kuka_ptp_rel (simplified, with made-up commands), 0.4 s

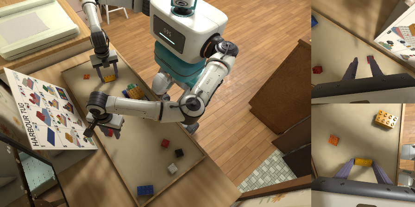R joints 99 47 -104 118 -88 81 -4, 395 -185 33, 0 0 -100, -96 29 0, 74. L joints 88 21 -83 66 -94 96 -99, 573 139 72, 0 0 -100, 59 -81 0, 42. Torso joints 265. Base. Camera 638 489 816, -36 -40 -84, -77 64 2

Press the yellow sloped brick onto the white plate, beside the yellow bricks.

R: PTP_REL {A1 -0.11, A2 -0.03, A3 -0.03, A4 -0.03, A5 -0.09, A6 -0.05, A7 0.37}
R: GRIP(33.5)
